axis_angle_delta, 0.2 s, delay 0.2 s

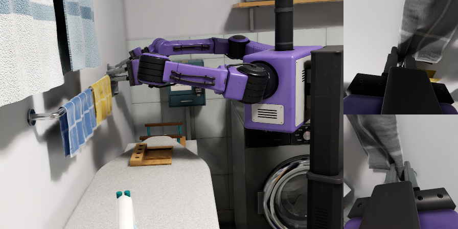R 781 44 419, 79 50 -37, 31 20 93, 18. L 659 230 417, 84 53 -7, -6 -4 -100, 18. Base. Camera -427 1341 612, 57 -79 -23, -82 -57 -7

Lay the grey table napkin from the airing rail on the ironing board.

right position: -1.0 -0.7 0.5; rotation: 0.57 0.82 0.03 0.4; gripper: 1.6
left position: -1.1 -0.6 0.3; rotation: -0.65 -0.76 -0.06 0.4; gripper: 1.5
base: 0.0 0.0 0.0
